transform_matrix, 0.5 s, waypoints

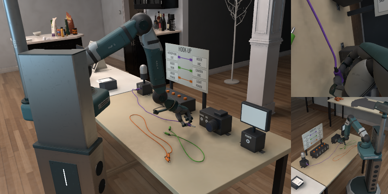R 326 -442 36, -20 -49 -85, 93 -38 0, 2, tips 17 33 106, 18 58 108, 6 44 66. Base. Camera -913 -639 672, 89 31 -35, 31 -95 -6
matrix: 0.322 0.925 -0.201 0.326 0.783 -0.379 -0.492 -0.442 -0.532 0.001 -0.847 0.036; gripper: 0.002; thumb: 0.017 0.033 0.106; index: 0.018 0.058 0.108; middle: 0.006 0.044 0.066
base: 0.000 0.000 0.000

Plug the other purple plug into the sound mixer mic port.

matrix: 0.296 0.935 -0.196 0.333 0.793 -0.355 -0.496 -0.436 -0.533 -0.009 -0.846 0.041; gripper: 0.000; thumb: 0.019 0.043 0.101; index: 0.020 0.048 0.103; middle: 0.006 0.045 0.063
